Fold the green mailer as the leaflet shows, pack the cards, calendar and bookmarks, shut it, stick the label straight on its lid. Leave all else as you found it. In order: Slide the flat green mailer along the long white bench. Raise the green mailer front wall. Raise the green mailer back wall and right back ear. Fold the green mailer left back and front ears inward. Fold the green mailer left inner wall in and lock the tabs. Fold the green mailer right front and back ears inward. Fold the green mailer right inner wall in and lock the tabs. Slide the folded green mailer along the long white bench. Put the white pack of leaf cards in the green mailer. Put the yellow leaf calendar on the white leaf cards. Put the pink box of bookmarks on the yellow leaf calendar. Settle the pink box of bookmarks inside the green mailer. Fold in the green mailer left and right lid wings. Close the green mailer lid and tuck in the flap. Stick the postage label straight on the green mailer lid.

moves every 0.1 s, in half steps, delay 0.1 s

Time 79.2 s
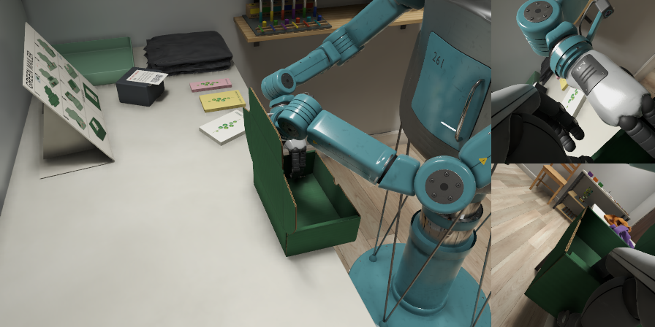C538 R528679465503599485520485403004t515540621i520558625m505560623e566630547 L510659460481597512531517407017t515470624i521435625m504439625e582626391

Lt500496500i500504500m500504500
L502500499t500496500i500504500m500504500
Lt500496500i500504500m500505500
Lt500495500i500504500m500505500
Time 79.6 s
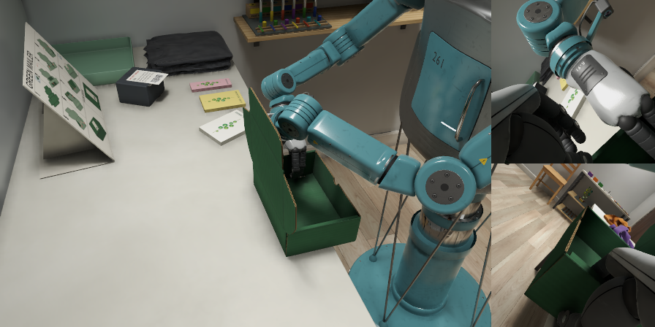C538 R528679465503599485520485403004t515540621i520558625m505560623e566630547 L510659460481597512531517407008t516465624i521440625m504444625e582626391

Rt502522490m500492495 L500502500t500495500i500504500m500505500
Lt500495500i500504500
L500502500t500495500i500505500
L499510498i500505500
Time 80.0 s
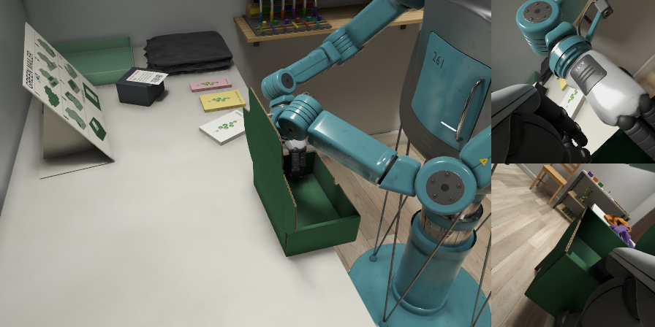C538 R528679465503599485520485403004t515540622i520558625m504560623e566630547 L510659460481597512531517407000t516459625i521445625m504449625e582626391

L498520494t500499500i500502500
L498524491500498500500t500491497i499505498m500503499
L500524490t502480492i499512495m500507497
L503526490t503470485i498519491m501510495
